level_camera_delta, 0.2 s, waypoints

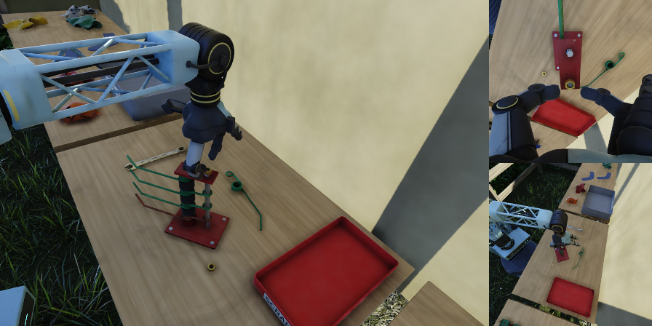R -51 461 541, 2 100 5, 37 -5 93, 34, tips 0 -30 158, 30 124 157, 0 27 160, -30 124 157. Base. Camera 716, 6 64 77, 100 -9 0

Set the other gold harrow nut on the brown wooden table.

R501503500500500501500t500500500i500501499m500500500r500500500 B500500500
